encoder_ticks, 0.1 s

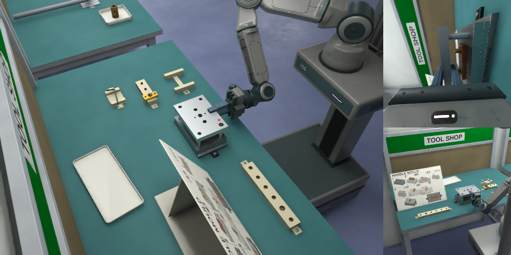R joints 45 79 40 127 -30 -86 46, 610 -3 89, 100 7 0, 0 1 -100, 18. Torso joints 556. Base. Camera 1004 726 943, -26 -61 -75, -91 41 -1
2559,2947,2504,3495,1709,1069,2574,18,556,0,0,2048

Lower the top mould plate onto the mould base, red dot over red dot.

2556,2960,2496,3487,1689,1056,2574,0,557,0,0,2048
